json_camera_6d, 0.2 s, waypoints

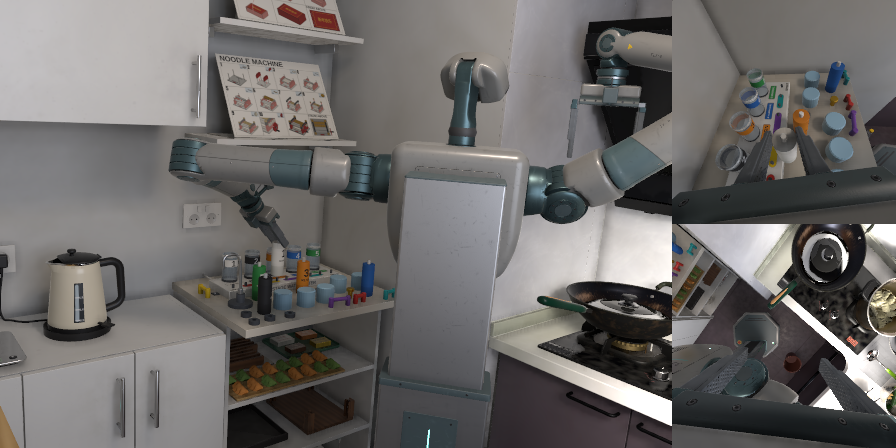R 641 -166 1470, -6 98 19, 93 12 -33, 128. L -190 59 2034, 39 65 65, 75 18 -63, 42. Base. Camera 651, 6 -98 -19
{"right": {"position": [0.641, -0.166, 1.470], "rotation": [0.351, -0.157, 0.923, 0.934, 0.124, -0.334], "gripper": 0.128}, "left": {"position": [-0.190, 0.059, 2.034], "rotation": [0.529, -0.740, 0.414, 0.751, 0.183, -0.634], "gripper": 0.042}, "base": [0.000, 0.000, 0.000]}

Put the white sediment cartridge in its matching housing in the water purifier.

{"right": {"position": [0.641, -0.167, 1.472], "rotation": [0.351, -0.157, 0.923, 0.934, 0.125, -0.334], "gripper": 0.128}, "left": {"position": [-0.231, 0.009, 2.041], "rotation": [0.237, -0.790, 0.566, 0.963, 0.113, -0.244], "gripper": 0.027}, "base": [0.000, 0.000, -0.001]}
